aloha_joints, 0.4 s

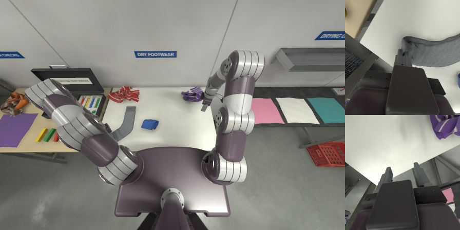R joints 5 50 -12 113 0 28 -75, 471 -226 1013, 1 0 -100, 94 -35 1, 60. L joints 48 51 12 111 -40 7 28, 283 457 902, -5 6 -100, 58 -81 -8, 4. Torso joints 829. Base. Head 0 60. Camera 10 2 1688, 50 0 -87, 0 -100 0
[0.832, 0.894, 0.211, 1.934, -0.691, 0.118, 0.481, 0.05, 0.092, 0.872, -0.205, 1.970, -0.001, 0.493, -1.309, 0.64, 0.829, 0.000, 0.000, 0.000, 0.000, 1.048]

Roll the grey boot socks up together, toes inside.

[0.671, 0.718, 0.551, 1.738, -1.192, 0.322, 1.131, 0.03, 0.092, 0.873, -0.206, 1.971, 0.000, 0.493, -1.310, 0.64, 0.829, 0.000, 0.000, 0.000, 0.000, 1.048]
